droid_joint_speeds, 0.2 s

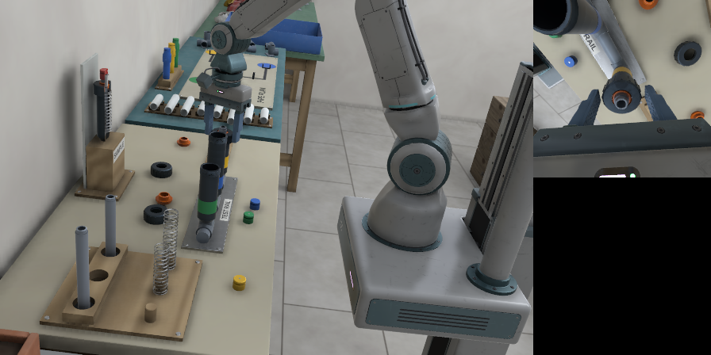R joints 18 22 -14 110 7 49 -101, 459 -228 967, 0 0 -100, 90 -43 0, 63. Torso joints 504. Camera 390 1003 1469, -3 -90 -44, -99 -2 12

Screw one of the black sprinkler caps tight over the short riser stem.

[0.37, -0.02, 0.45, 0.00, -0.23, -0.01, -1.82, 0.43, 0.000]
